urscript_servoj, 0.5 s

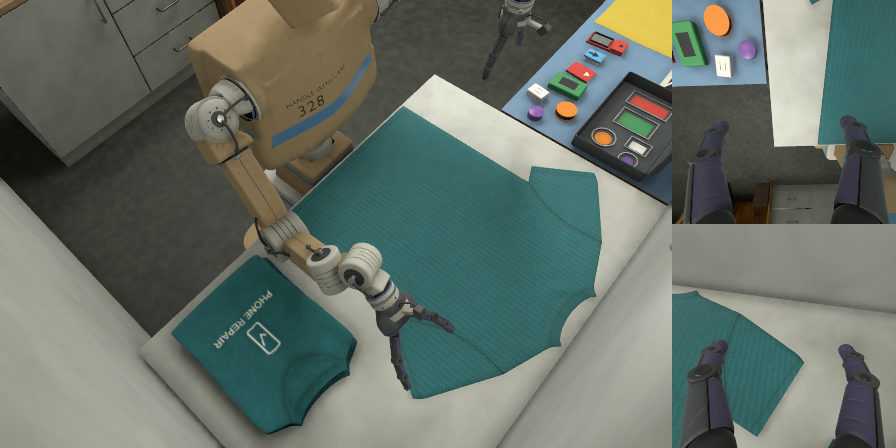R joints 46 7 7 86 -34 -79 113, 648 -323 133, 75 -3 -66, 3 -100 8, 126, tips 0 -74 146, 0 74 147. L joints -17 146 25 111 -59 44 -123, 352 366 223, 0 0 -100, 0 -100 0, 126, tips 0 75 146, 0 -74 147. Torso joints 425. Base. Camera 746 -611 1163, -37 33 -87, 74 66 -6
servoj([0.8025, 0.1268, 0.1142, 1.5014, -0.5953, -1.3838, 1.9781]) # right
rq_move(0) # right
set_thumb([0.000, -0.074, 0.146]) # right
set_index([0.000, 0.074, 0.147]) # right
servoj([-0.2988, 2.5549, 0.4280, 1.9420, -1.0285, 0.7716, -2.1455]) # left
rq_move(0) # left
set_thumb([0.000, 0.075, 0.146]) # left
set_index([0.000, -0.074, 0.147]) # left
set_torso([0.425])
set_base([0.000, 0.000, 0.0000])

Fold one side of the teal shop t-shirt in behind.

servoj([0.7488, 0.1169, 0.1570, 1.5365, -0.5237, -1.4447, 2.0070]) # right
servoj([-0.3017, 2.5547, 0.4280, 1.9422, -1.0270, 0.7693, -2.1443]) # left
set_base([0.000, 0.000, 0.0001])
